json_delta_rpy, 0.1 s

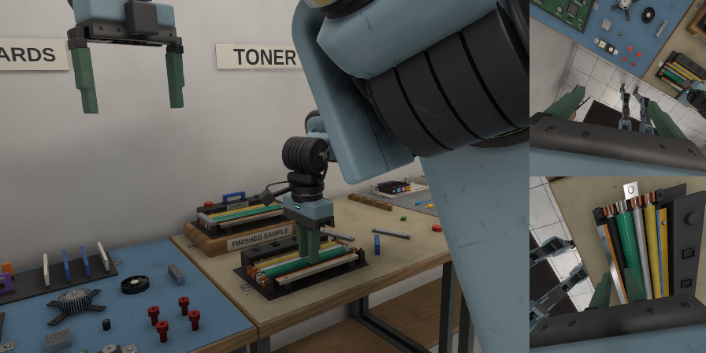R 407 -48 62, 1 -1 -100, 96 -29 1, 24. L 426 284 387, 0 0 -100, 0 -100 0, 110. Base. Camera -39 533 384, 68 -70 -21, -73 -69 -5

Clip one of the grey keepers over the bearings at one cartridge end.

{"right": {"position": {"x": 8.6, "y": -20.5, "z": 5.7}, "rotation": {"roll": -0.1, "pitch": -0.2, "yaw": -5.8}}}
